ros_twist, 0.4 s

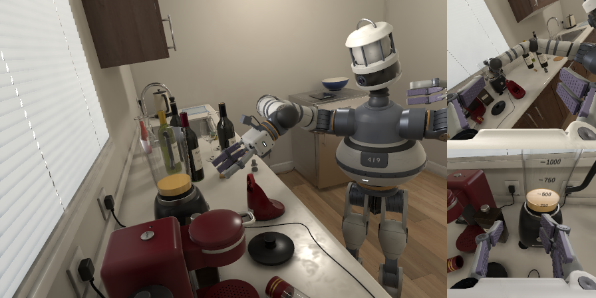R 620 -305 1131, 74 -53 -43, -60 -80 -6, 67. L 266 98 1249, 11 -99 -7, -90 -7 -43, 120. Camera 1193 120 1451, -76 -55 -35, -54 83 -15

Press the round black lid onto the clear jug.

right_twist: {linear: {x: 0.033, y: 0.192, z: -0.128}, angular: {x: -0.24, y: -0.25, z: 0.20}}
right_gripper: {position: 0.070}
left_twist: {linear: {x: 0.000, y: 0.000, z: 0.000}, angular: {x: 0.00, y: 0.00, z: 0.00}}
left_gripper: {position: 0.120}
